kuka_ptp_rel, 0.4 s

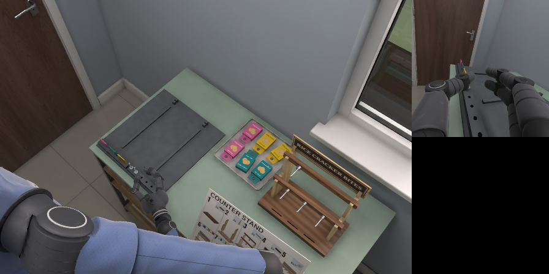R joints 42 47 -120 108 51 8 119, 505 -23 118, 56 83 -5, 82 -54 21, 20, tips 0 -22 177, 15 20 178, -15 20 178. Torso joints 905. Base. Camera 18 -694 1620, 43 31 -85, 52 -85 -4

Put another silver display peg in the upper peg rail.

PTP_REL {A1 -5.23, A2 -6.53, A3 2.62, A4 -8.72, A5 4.07, A6 1.56, A7 5.51}
GRIP(19.6)
